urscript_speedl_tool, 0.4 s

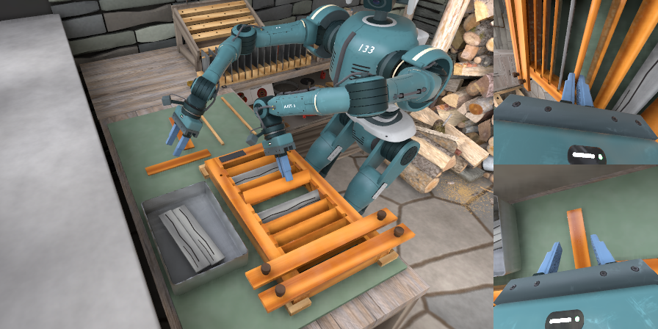R -233 661 848, -50 82 -28, -49 1 87, 56. L 117 669 717, 29 77 -57, -36 64 68, 6. Base. Camera 1544, 0 66 76, 100 0 0

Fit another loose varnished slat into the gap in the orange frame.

speedl(in_tool([0.000, 0.000, 0.000, 0.00, 0.00, 0.00]), a=5) # right
rq_move(126) # right
speedl(in_tool([0.005, -0.001, 0.064, -0.01, -0.02, 0.01]), a=5) # left
rq_move(255) # left
set_base([0.000, 0.000, 0.000])
